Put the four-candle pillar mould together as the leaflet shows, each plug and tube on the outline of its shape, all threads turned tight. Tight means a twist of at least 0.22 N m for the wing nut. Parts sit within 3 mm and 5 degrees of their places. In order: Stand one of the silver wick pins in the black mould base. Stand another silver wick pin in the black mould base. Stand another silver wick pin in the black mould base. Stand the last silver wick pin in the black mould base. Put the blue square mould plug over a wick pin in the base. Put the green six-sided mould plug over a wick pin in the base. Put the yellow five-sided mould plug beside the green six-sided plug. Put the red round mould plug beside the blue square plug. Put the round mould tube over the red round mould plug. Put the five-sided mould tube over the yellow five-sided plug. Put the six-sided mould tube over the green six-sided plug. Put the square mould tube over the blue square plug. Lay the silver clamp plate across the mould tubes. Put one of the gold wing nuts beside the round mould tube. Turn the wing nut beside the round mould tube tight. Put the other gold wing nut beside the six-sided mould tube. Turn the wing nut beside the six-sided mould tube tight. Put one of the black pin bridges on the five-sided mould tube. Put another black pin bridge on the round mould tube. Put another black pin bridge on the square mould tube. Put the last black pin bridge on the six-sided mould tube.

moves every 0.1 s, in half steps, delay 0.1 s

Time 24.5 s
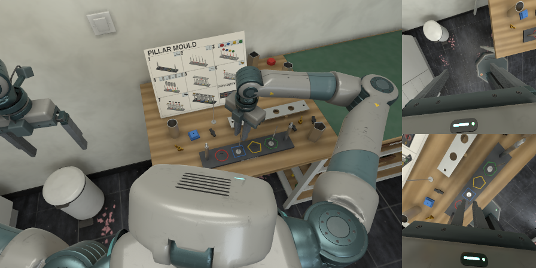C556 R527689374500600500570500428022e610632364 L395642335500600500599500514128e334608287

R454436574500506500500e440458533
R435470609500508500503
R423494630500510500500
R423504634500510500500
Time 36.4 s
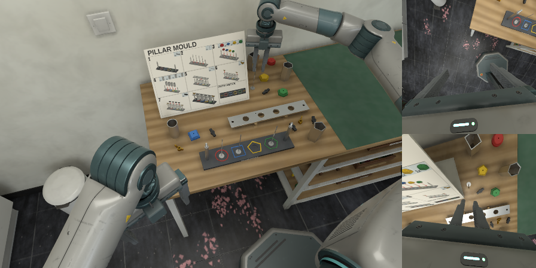C556 R551683454500600499599499486025e630628421 L470642287500600500579500562128e442608215

R501510547
R500506524
hold
hold
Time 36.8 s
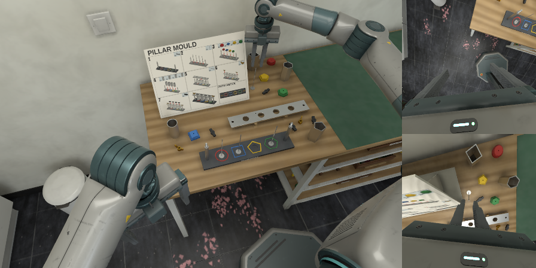C556 R551685462500600500599500487025e625628420 L470642287500600500579500562128e442608215

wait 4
R500496498
hold
hold
hold
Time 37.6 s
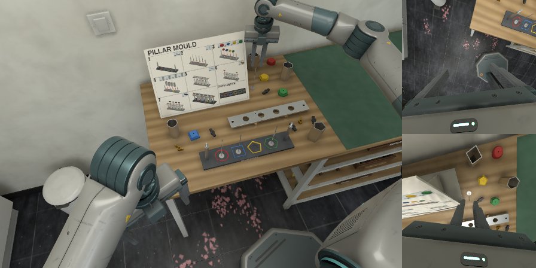C556 R551685462500600500599500487025e625628420 L470642287500600500579500562128e442608215

R502508498
R502520498
R502536498
R502544500
R502540498
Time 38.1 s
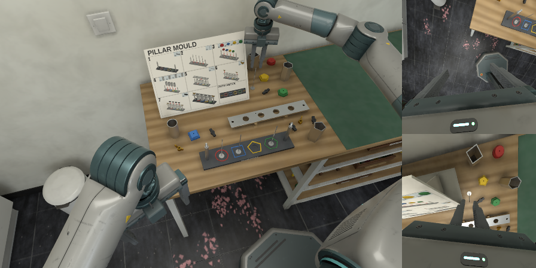C556 R551688462500600500599500487025e625629420 L470642287500600500579500562128e442608215

R502530498
R502516498
hold
hold
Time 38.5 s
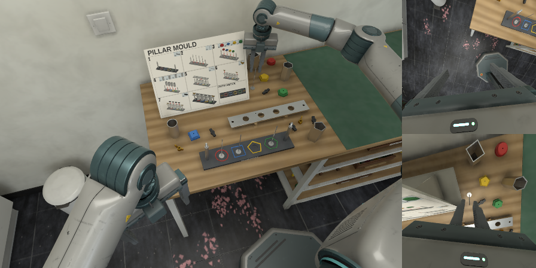C556 R551693462500600500599500487025e625632420 L470642287500600500579500562128e442608215

R502500498500498500475
hold
hold
R502498498
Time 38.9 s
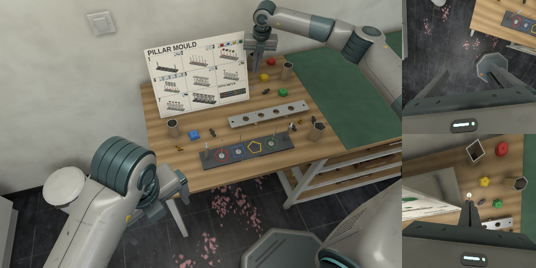C556 R551694462500600500599500488002e625632420 L470642287500600500579500562128e442608215

hold
hold
R501482494
R500460486500502500500
R499426465
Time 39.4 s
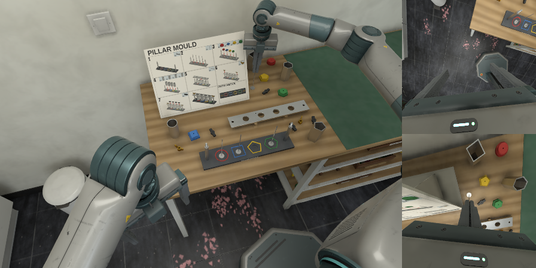C556 R551692461500600500599500488002e625631420 L470642287500600500579500562128e442608215

R497402439500504502500
R492406404500506502500e518456503
R489430373500506500500
R489468351498508500500
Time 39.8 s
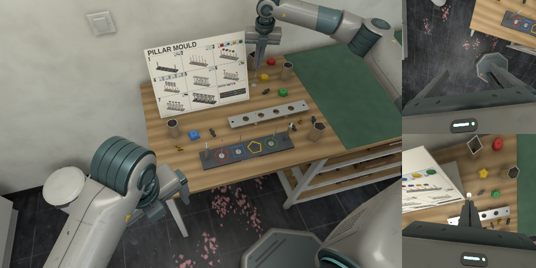C556 R550678448500600501599501485002e630625421 L470642287500600500579500562128e442609215

R488498338498508500500
R487518332498508500500
R488526330498508500500
R488528330498508500500
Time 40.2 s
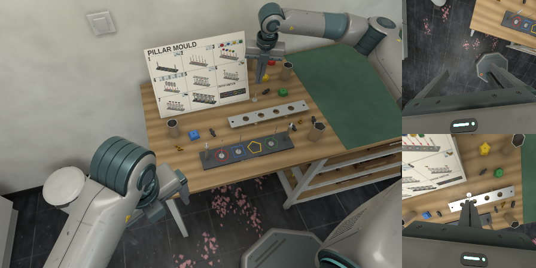C556 R548678425500600501598501481002e632626421 L470642287500600500579500562128e442609215

R488528330498508500500
R487528332496508499500
R486528340496508499500
R489530359496508499500
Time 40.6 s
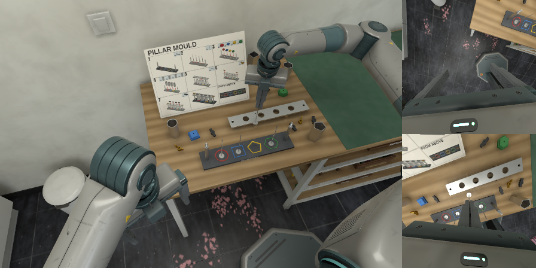C556 R545683395500600501597500476002e625629420 L470642287500600500579500562128e442609215

R492530383498506500500
R495526414498504500500
R497518443
R501510470
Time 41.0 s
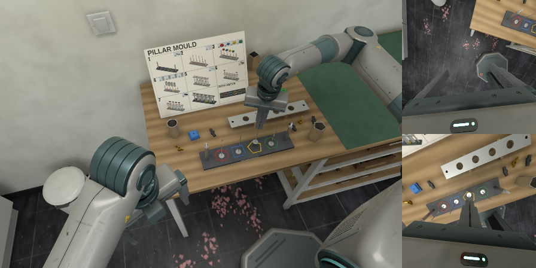C556 R544687380500600501596500473002e618632419 L469642287500600500579500562128e442609215

R502504486
hold
hold
hold
R502508498500502502500
